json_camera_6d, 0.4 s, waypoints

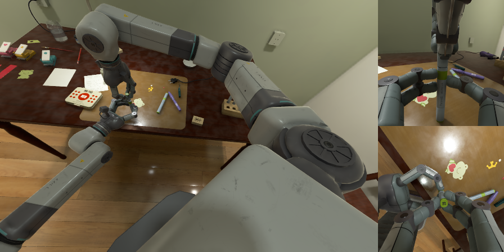R -251 -123 559, -9 45 89, 49 -75 44, 2, tips 0 -9 146, 12 13 146, -12 9 146. L -255 -104 613, 47 -71 52, 87 47 -15, 10, tips 0 15 130, 12 -12 130, -12 -12 129. Camera 581, 14 -53 -84
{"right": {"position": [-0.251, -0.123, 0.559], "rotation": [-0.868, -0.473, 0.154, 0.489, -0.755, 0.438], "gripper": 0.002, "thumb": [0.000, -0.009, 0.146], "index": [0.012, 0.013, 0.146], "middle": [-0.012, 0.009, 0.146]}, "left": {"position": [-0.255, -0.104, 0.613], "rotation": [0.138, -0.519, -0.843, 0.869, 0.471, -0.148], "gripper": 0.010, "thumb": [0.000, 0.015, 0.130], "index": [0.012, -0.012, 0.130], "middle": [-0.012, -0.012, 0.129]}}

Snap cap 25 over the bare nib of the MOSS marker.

{"right": {"position": [-0.251, -0.122, 0.560], "rotation": [-0.872, -0.463, 0.161, 0.482, -0.753, 0.447], "gripper": 0.006, "thumb": [0.000, -0.011, 0.146], "index": [0.012, 0.015, 0.147], "middle": [-0.012, 0.011, 0.146]}, "left": {"position": [-0.255, -0.103, 0.613], "rotation": [0.138, -0.520, -0.843, 0.870, 0.471, -0.148], "gripper": 0.000, "thumb": [0.000, 0.008, 0.126], "index": [0.012, -0.005, 0.126], "middle": [-0.012, -0.004, 0.125]}}
